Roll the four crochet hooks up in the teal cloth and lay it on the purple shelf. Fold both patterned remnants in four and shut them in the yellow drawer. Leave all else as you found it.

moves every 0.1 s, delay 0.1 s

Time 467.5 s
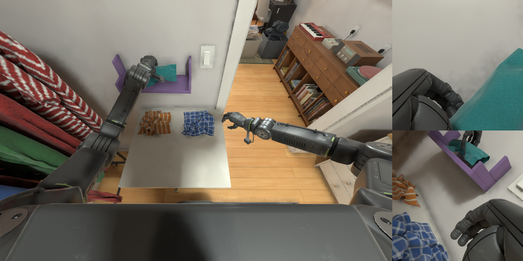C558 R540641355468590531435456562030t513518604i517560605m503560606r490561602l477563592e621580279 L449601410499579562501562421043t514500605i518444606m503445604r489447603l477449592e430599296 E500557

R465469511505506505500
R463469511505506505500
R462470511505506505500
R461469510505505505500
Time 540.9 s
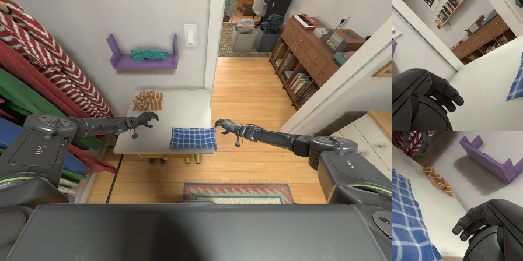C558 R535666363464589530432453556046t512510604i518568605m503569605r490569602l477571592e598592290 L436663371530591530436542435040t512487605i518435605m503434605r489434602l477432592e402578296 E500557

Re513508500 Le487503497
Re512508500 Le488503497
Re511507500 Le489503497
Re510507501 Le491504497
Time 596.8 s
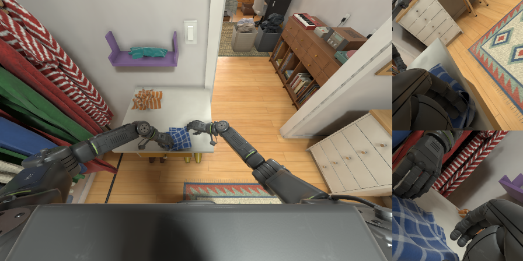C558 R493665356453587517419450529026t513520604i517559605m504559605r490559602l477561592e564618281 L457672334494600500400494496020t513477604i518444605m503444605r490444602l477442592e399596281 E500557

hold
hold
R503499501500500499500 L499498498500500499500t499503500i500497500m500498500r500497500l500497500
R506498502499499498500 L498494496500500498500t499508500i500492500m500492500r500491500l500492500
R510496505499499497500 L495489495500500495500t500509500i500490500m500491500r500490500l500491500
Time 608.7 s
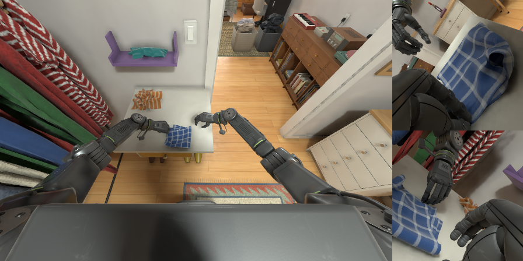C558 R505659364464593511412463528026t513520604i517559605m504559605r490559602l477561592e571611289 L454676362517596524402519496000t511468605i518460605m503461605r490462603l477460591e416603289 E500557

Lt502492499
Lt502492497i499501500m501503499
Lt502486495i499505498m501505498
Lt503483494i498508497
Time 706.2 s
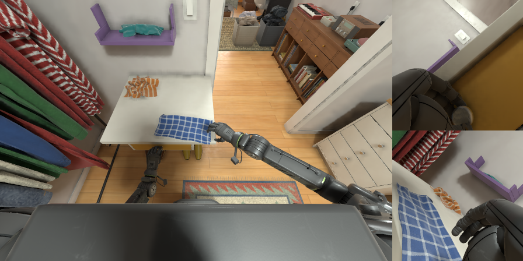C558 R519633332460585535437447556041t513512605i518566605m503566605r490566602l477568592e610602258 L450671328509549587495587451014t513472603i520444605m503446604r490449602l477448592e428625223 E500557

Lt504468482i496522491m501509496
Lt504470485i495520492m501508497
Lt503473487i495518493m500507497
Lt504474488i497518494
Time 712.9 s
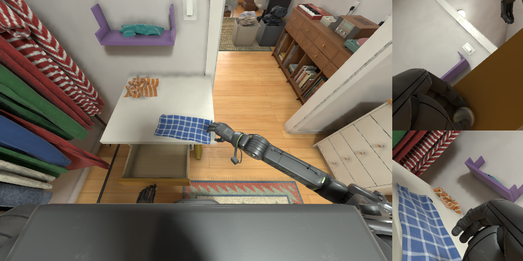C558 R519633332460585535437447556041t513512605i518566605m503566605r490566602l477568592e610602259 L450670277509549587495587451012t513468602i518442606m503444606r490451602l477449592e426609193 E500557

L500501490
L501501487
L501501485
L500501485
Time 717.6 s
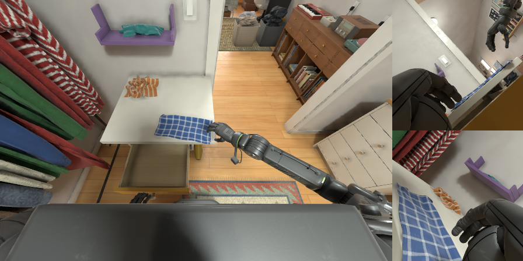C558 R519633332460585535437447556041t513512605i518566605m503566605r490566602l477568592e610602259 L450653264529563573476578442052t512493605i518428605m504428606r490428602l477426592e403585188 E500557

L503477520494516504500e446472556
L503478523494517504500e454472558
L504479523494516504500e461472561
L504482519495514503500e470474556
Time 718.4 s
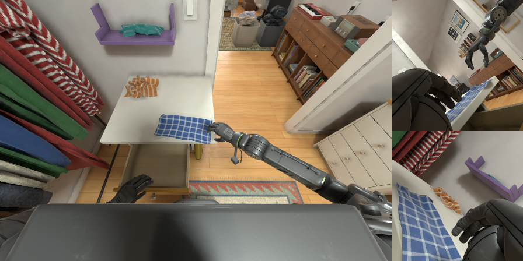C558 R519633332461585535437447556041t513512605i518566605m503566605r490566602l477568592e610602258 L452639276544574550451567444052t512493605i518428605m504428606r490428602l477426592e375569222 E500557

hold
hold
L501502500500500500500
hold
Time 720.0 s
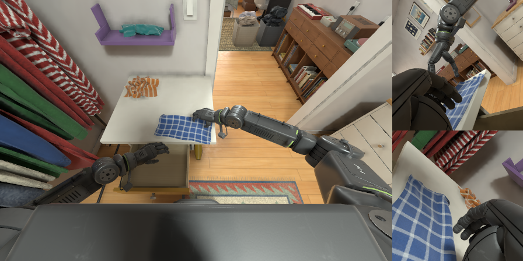C558 R502633352476595520413470538049t513509605i518571605m503570605r490571602l477573592e595591294 L464634311534590527425544451049t512491605i518430605m504429605r490429602l477427592e385596232 E500557

R485499518499493493500 L512494532496506506500
R492499509 L508496517
R497499503500498498500 L504498506499501502500
hold
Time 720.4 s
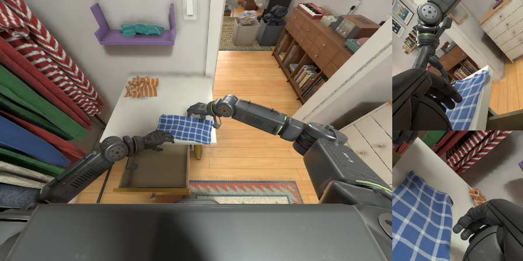C558 R499633356481597518409476533049t513509605i518571605m503570605r490571602l477573592e589589299 L467633318531592522420538453049t512491605i518430605m504429605r490429602l477427592e389601240 E500557

hold
L501501500
hold
R500502500 L502501501500502501500
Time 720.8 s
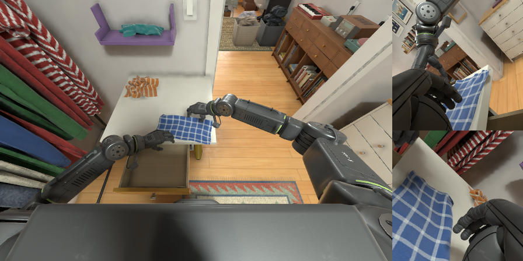C558 R498633356481597518408476532049t513509605i518571605m503570605r490571602l477573592e589589300 L467633319530593522420537453049t512491605i518430605m504429605r490429602l477427592e389602241 E500557

R498502501500499499500 L504502504501504502500
R495503502500498497500 L507503508501508505500
R492504504500496496500 L510504512501511507500
R489504505500496495500 L513504516501514509500
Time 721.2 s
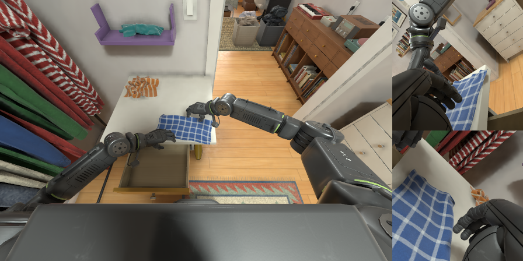C558 R497634357483597517407479530049t513509605i518571605m503570605r490571602l477573592e586588302 L469634321528594520415534460049t512491605i518430605m504429605r490429602l477427592e390603247 E500557

R489505506500495494500 L514504517501515510500
R488505506500495494500 L514504517501516510500
R489505506501495494500 L514504517502516510500
R489505506501496494500 L514505517502516510500
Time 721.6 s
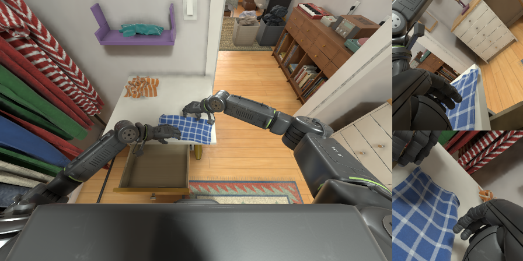C558 R493635359489598516404485525049t513509605i518571605m503570605r490571602l477573592e581588304 L473635326521596517406525475049t512491605i518430605m504429605r490429602l477427592e394605256 E500557

R489505506501496494500 L514505517502516510500
R489505506500495493500 L514505517501516510500
R489505506500495494500 L514504517501515510500
R489505506500495494500 L514504517501515510500
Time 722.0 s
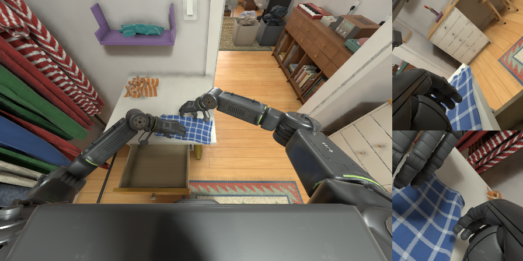C558 R489637362496599516402493519049t513509605i518571605m503570605r490571602l477573592e573586308 L477637334511598515401512496049t512491605i518430605m504429605r490429602l477427592e403606272 E500557

R489504506501496494500 L514504517502516510500e520490537
R490507505501496494500 L512507514502514509500e514486534
R493511503 L509511510501509506500e507485525
R497515501 L505516505501504504500e503490515
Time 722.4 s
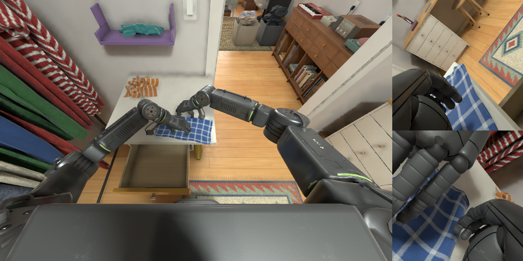C558 R485639364501599517401499515049t513509605i518571605m503570605r490571602l477573592e567585310 L481639338504599515401502512049t512491605i518430605m504429605r490429602l477427592e407604281 E500557

R500518500 L502518501
R500518499 L501518499
R501515499 L501515499500500500500
R501511499 L501512499
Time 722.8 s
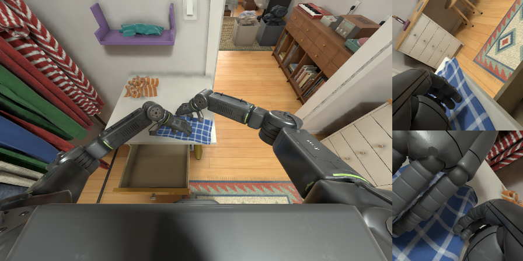C558 R485644364502599517401500514049t513509605i518571605m503570605r490571602l477573592e564587309 L481644340502599516401500514049t512491605i518430605m504429605r490429602l477427592e408602284 E500557

R501509499 L501509499
R501507499 L501507499
R501505499 L501505499
R501504499
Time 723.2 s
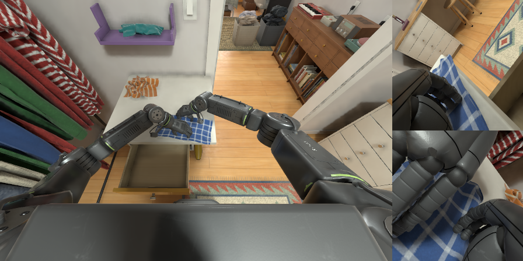C558 R485647364502599517401500514049t513509605i518571605m503570605r490571602l477573592e563589309 L481647339502599515401500514049t512492605i518430605m504429605r490429602l477427592e409603283 E500557

L501503499
Rt500499500
hold
Li500499501
Lt501500500
hold
Li501499500
Rt501499499 Li501498500
Rt501502499i500497500m500497500r500497500l500497500 Lt500497500i501502500m500503500r500503500l500501500
R501503499t501505500i500495500m500495500r500495500l500495500 Lt500495500i500505500m500505500r500505500l500504500
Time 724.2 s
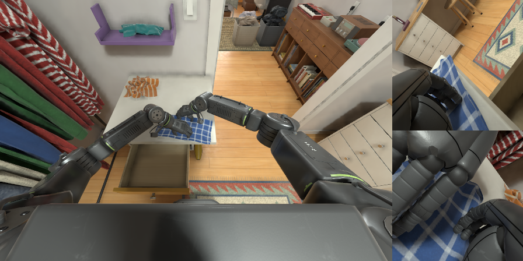C558 R485647365502598517401499514050t512508604i517570605m503570605r490571602l477572592e562589309 L482647340503599516401500514049t513492604i517430605m504430605r490429602l477427592e409603284 E500557

Rt500506500 Lm500505500r500505500
Ri500495500m500495500r500495500l500496500 Lt500495500i500505500m500505500r500505500l500503499
Rt500505500i500495500m500495500r500495500l500496500 Lt500496500i500505500m500505500r500505500l500503500
Rm500495500r500495500l500495500 Lt500496500m500505500r500505500l500504500
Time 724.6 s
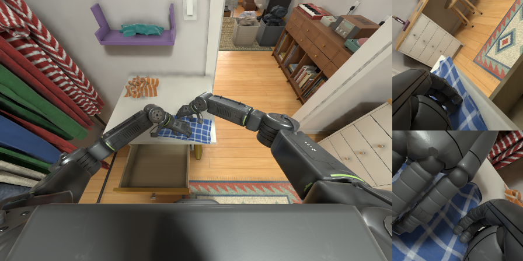C558 R485647365501598517401499514041t512513604i517568605m503564605r490565602l477566592e562589309 L482647340503599515401500514041t512487605i517432605m504436605r490435602l477432592e409603284 E500557

Rt500504500i501495500m500495500r500495500l500496500 Lt500496500i500505500m500505500r500505500l500505500
Rt500504500m500495500r500495500l500495500 Lt500496500m500505500r500505500
Rt500504500i501495500m500495500r500495500l500495500 Lt500496500i501505500m500505500r500505500l500504500
Rt500504500m500495500r500495500l500495500 Lt500495500i501505500m500505500r500505500l500505500
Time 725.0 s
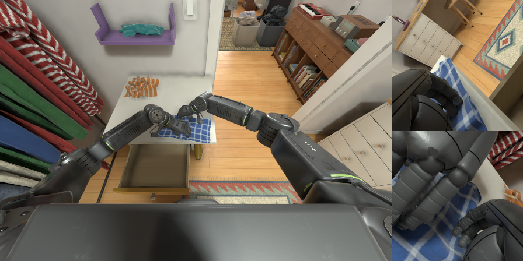C558 R485647365501598517401499514033t512517604i517566605m503558605r490559602l477561592e562589309 L482647340503599515401500514033t512484605i517434605m504442605r490442602l477437592e409603284 E500557

Rt500504500i500495500m500495500r500494500l500495500 Lt500495500i500505500m500506500r500505500l500505500
Rt500504500m500495500r500494500l500495500 Lt500495500i500505500m500506500r500505500l500505500
Rt500504500i500495500m500495500r500494500l500495500 Lt501495500i500506500m500506500r500505500l500505500
Rt501504500m500495500r500494500l500494500 Lt501495500m500506500r500505500l500505500
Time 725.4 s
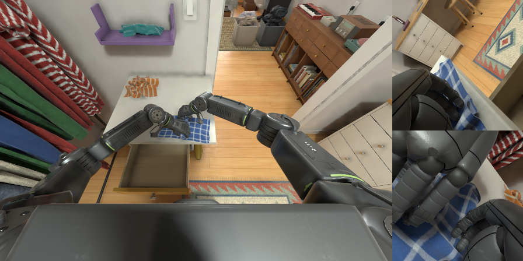C558 R485647365501598517401499514024t512520604i517563605m503552605r490552602l477554592e562589309 L482647340503599516401500514023t512479605i517438606m504448606r490448602l477443592e409603284 E500557

Rt501505500i500496500m500495500r500494500l500494500 Lt500495500i500506500m500506500r500505500l500506500
Ri500495500m500495500r500494500l500494500 Lt500494500i500506500m500506500r500505500l500506500
Rt500505500m500495500r500494500l501494500 Lt500494500i500506500m500506500r500505500l500506500
Rt500505500i500495500m500494500r500494500l501494500 Lt500494499i501507499m500506499r500505500l501506500
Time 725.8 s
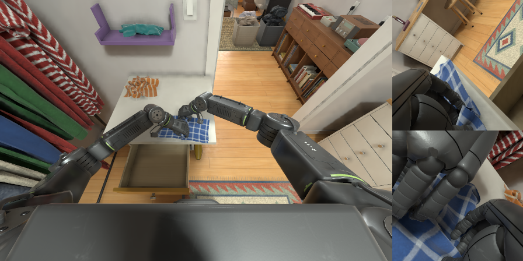C558 R485647365501598517401499514016t513525605i517559605m503546606r490544603l476547592e562589309 L482647340503599516401500514012t512474605i517443606m504455606r490454602l476451592e409603284 E500557

Rt500505500i500495500m500494500r500495499l500494500 Lt500493500i501507500m500507499r500505500l501506500
Rt500506500i500495500m500493499 Lt501493500i500507500r500505500l500506500
Rt500508499i500495500 Lt501492499i500506500r500504500l500505500
Rt500507499i501494500r500499500 Lt501490498i500508499
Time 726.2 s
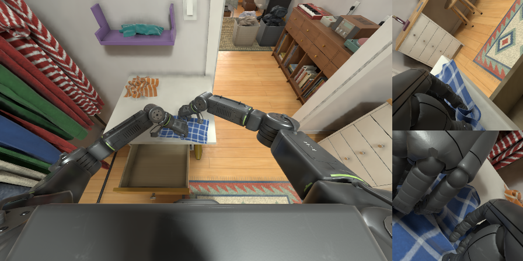C558 R485647365502598517401499514007t513528605i517556606m503540606r489539602l476541592e562589309 L482647340502599516401500514004t512470606i518449606m503459607r489460602l476458592e409603284 E500557

Rt500508499i501493499 Lt501494498i500508499
Rt500504499i500497499r500501500l501501500 Li500507499
Rt500510497i500495498m501496498r500501500l501500500 Lt501491498i500503499m500504498
Rt501514495i500493498m501495497 Lt502486496i500505498m500505497
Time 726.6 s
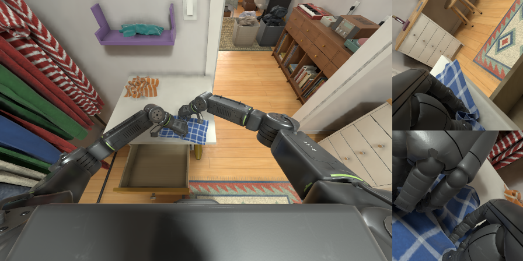C558 R485647365502598517401499514004t513530605i518553606m502540606r489539602l477541592e562589309 L482647340502599516401500514001t512470606i518454606m503459607r489461602l477460592e409603284 E500557

Rt501516494i500492498m501494497 Lt502481494i499506497m501506497
Rt501515495r500499500 Li499507497
hold
hold
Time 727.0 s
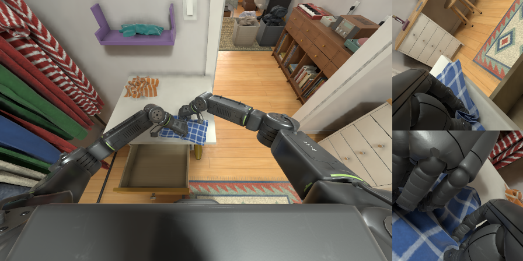C558 R485647365502598517401500514000t513533605i518548604m502540606r489538602l477540592e562589309 L481647340502599516401500514000t512469606i517455605m504459607r489461603l477460592e409603284 E500557

hold
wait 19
R501500500 L500501499
R501497500 L500497499
R501491500 L500492499t502482494
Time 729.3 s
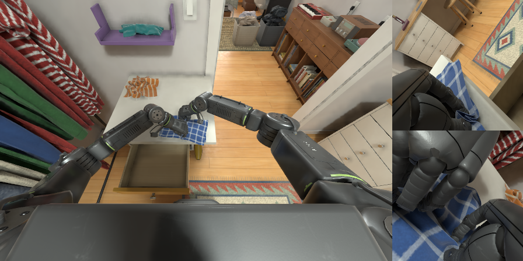C558 R485647364502599517401500514000t513533605i518548604m502540606r489538602l477540592e562589309 L481647340502599516401500514000t512469606i517455605m504459607r489461603l477460592e409603284 E500557

R501486499 L501487499
R501482498 L501483498
R501480498500499500500m502494497 L501480498m500508496
R500477498 L500477498501499500500
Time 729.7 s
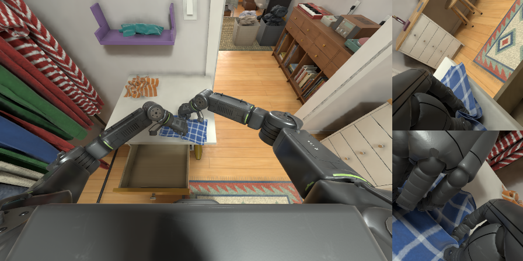C558 R485643364502598517401500514000t514534604i518549604m502540606r489538602l477540592e564587309 L482643339502599516401500514000t512468606i517455605m504458608r489461603l477460592e408602284 E500557

R499475498501499500500 L500475498
R499473498501499500500 L501473497501499500500e492486507
R499472497501498500500 L501473497501499500500e490481509
R499471497501498500500 L500472496501498500500e490481508
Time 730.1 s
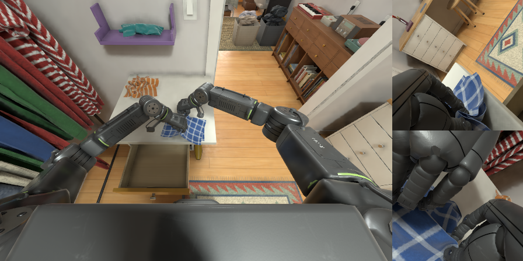C558 R484634364502598518401500513000t514535604i518549605m502540606r489538602l477540592e566584311 L481634339502599517401500513000t512468606i517455605m503458607r489461602l477460592e406599285 E500557

R499470496501498500500 L500470496e491483507
R498468495502498500500 L499468495501498499500e490481507
R497467495 L499467494502498499500e488477507
R497466494502498500500 L498467494e489477507
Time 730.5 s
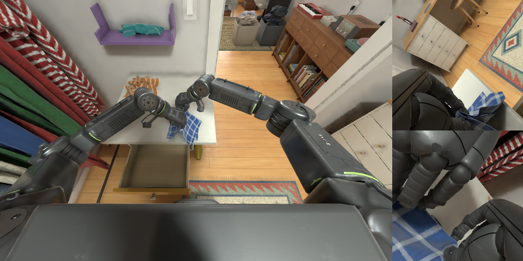C558 R484624363502598520401500510000t514535604i518549605m502540606r489538602l477540592e568579312 L481624338502598518401500511000t512468606i517455605m503458607r489461602l477460592e402593288 E500557

R496467494 L498467494501498500500e490476507
R497472495501498500500 L498472495501499500500e492479506
R498478496501499499500 L499479495501499500500e493482505
R499487497 L500488497e495488503
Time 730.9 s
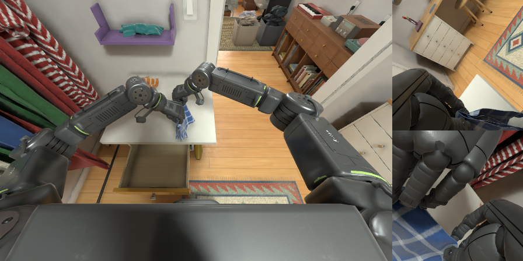C558 R482612361501598521400500509000t514535604i518549605m502540606r489538602l477540592e569574314 L480612337502598520400500509000t512468606i517455605m503458607r489461602l477460592e398585289 E500557

hold
hold
hold
hold
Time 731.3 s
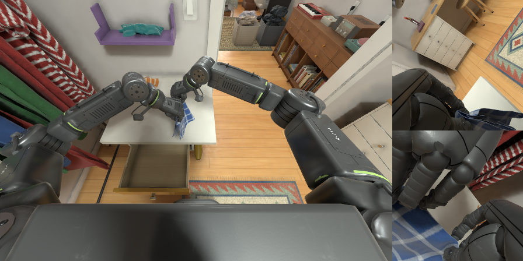C558 R482609361502598522400500508000t514535604i518549605m502540606r489538602l477540592e568572314 L480609336502598520400500508000t512468606i517455605m503458607r489461602l477460592e397582290 E500557

hold
hold
hold
L502500499
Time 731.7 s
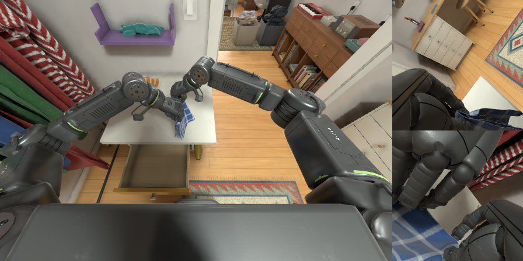C558 R482609361502598522400500508000t514535604i518549605m502540606r489538602l477540592e568572314 L480609336502598520400500508000t512468606i517455605m503458607r489461602l477460592e397582290 E500557

hold
hold
hold
hold
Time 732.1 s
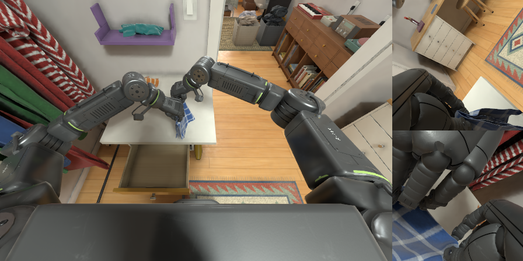C558 R482609361502598522400500508000t514535604i518549605m502540606r489538602l477540592e568572314 L480609336502598520400500508000t512468606i517455605m503458607r489461602l477460592e397582290 E500557

hold
hold
hold
hold
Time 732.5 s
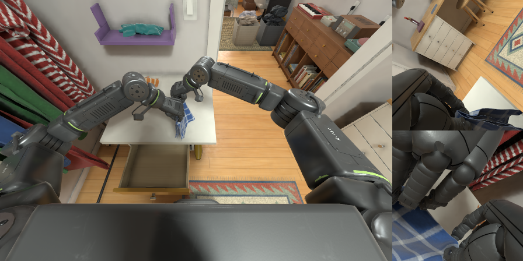C558 R482609361502598522400500508000t514535604i518549605m502540606r489538602l477540592e568572314 L480609336502598520400500508000t512468606i517455605m503458607r489461602l477460592e397582290 E500557

hold
R504502493500499501500 L504502492500499500500
R507503486 L508503485
R512504477499498500500 L513504476499498500500
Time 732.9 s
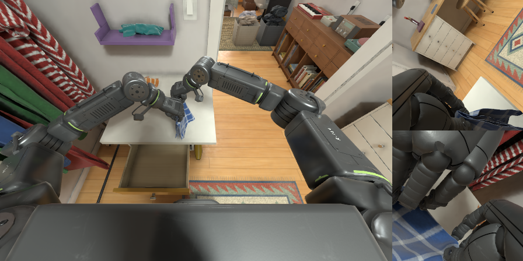C558 R482609360502598522400500508000t514535604i518549605m502540606r489538602l477540592e570572314 L481609335502598520400500508000t512468606i517455605m503458607r489461602l477460592e397582290 E500557

R515505470499498500500e522500494 L517505470499498500500
R517506466498497500500 L519506465498497500500
R518506464498497500500 L520507463498497500500
R518506464498497500500 L520506463498497500500
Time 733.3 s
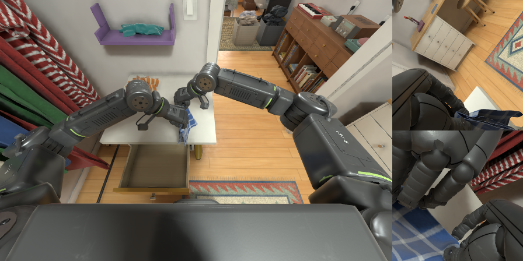C558 R486611352501598521400500505000t514535604i518549605m502540606r489538602l477540592e576573312 L485610327501598519400500505000t512468606i517455605m503458607r489461602l477460592e398584289 E500557

R517507463498497500500 L519506464498497500500
R517507463497497500500 L519506464498497500500
R517507464497497500500 L519507464497498500500e509505505
R518510465497497500500 L520509464497498500500e511502508
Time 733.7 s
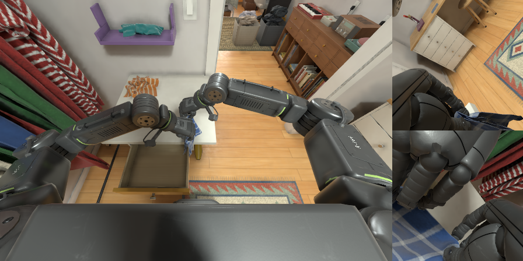C558 R492612339500598519400500502000t514535604i518549605m502540606r489538602l477540592e585575308 L492612314500598517400500501000t512468606i517455605m503458607r489461602l477460592e400588289 E500557

R519513466497498500500 L520512466497499500500e512504508
R519516467497499500500 L520516467496499500500
R519518468496500500500 L519518468496500500500
R519519468496500500500 L519519468496500500500e516510505
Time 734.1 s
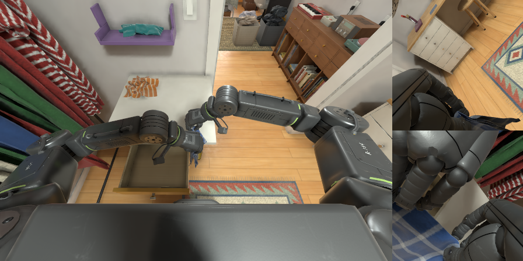C558 R498616328500599516400500499000t514535604i518549605m502540606r489538602l477540592e593577303 L499616303500599514400500500000t512467606i517455605m503458607r489461603l477460592e404590291 E500557

R518520470 L518521470496500500500e515508506
R514527479 L514526478497500500500
R510534489498500500500 L509533488
R506539496 L506538496
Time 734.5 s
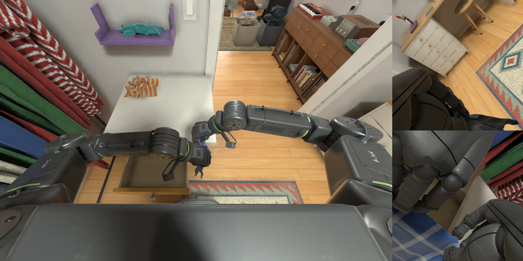C558 R504623318500599513400500500000t515535604i518549605m502540606r489538602l477540592e599580297 L505623293500600509400500499000t512467606i517455605m503458607r489461603l477460592e409595292 E500557

R504540498 L504540499
R503534499 L503535499
R503526499 L502527499
R502516499 L501516499
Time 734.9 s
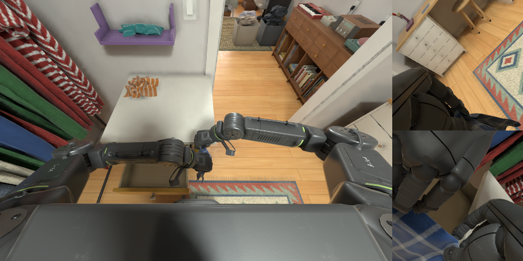C558 R506636317500599511400500500000t515535604i518549605m502540606r489538602l477540592e600585293 L507636292500600508400500499000t512467606i517455605m503458607r489461603l477460592e410600288 E500557

L501508499
hold
hold
hold
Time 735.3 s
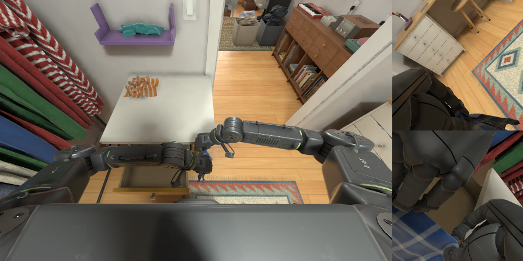C558 R507640317500599512400500500000t515535604i518549605m502540606r489538602l477540592e600587292 L507640292500600509400500499000t512467606i517455605m503458607r489461603l477460592e410601287 E500557

hold
hold
L499501499
R499500499
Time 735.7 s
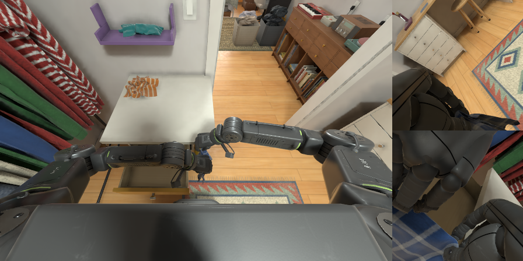C558 R506640317500599512400500500000t515535604i518549605m502540606r489538602l477540592e600587292 L507640292500600509400500499000t512467606i517455605m503458607r489461603l477460592e410601287 E500557

hold
hold
hold
hold
hold
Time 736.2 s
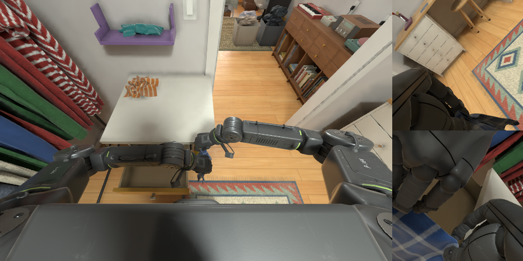C558 R506640317500599512400500500000t515535604i518549605m502540606r489538602l477540592e600587292 L507640292500600509400500499000t512467606i517455605m503458607r489461603l477460592e410601286 E500557

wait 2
R495502499 L495502499
R488504499 L488504499
R479507499e482504512 L479507499
R473508499 L472509499
R469509500 L468510499
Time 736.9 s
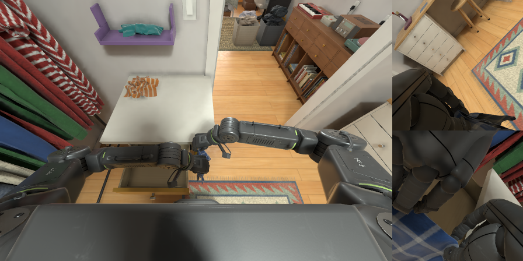C558 R503641317499599511400500499000t515535604i518549605m502540606r489538602l477540592e596589294 L503641292500600509400500499000t512467606i517455605m503458607r489461603l477460592e406600285 E500557

R467510499 L467510499
R468510499 L468511499
R469511499501500500500 L470512499
R472513499 L472513499500500499500
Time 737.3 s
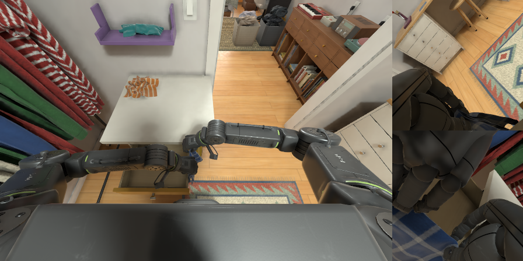C558 R490645317500599511400500500000t515535604i518549605m502540606r489538602l477540592e585594299 L491645292500600509400500500000t512467606i517455605m503458607r489461603l477460592e394594277 E500557

R473515499 L473514499
R474515499 L474516499500500499500
R475515499 L474516499500500499500
R475516499 L475517499
